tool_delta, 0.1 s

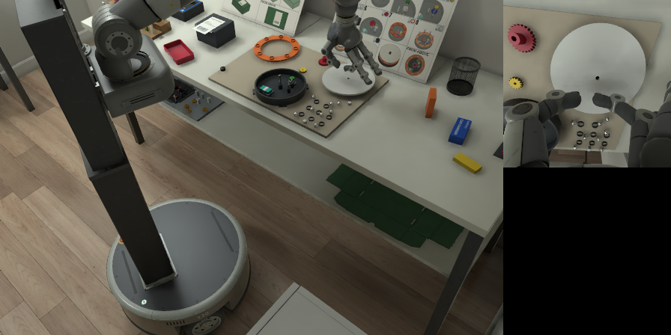R 235 930 1345, 0 100 0, 76 0 -65, 16, tips 0 -21 158, 30 124 157, 0 19 161, -30 122 159. Base. Camera 1847, -7 72 69, 100 9 0

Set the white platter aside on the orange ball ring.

R513517503500501500499t500500500i500500500m500499500r500502498
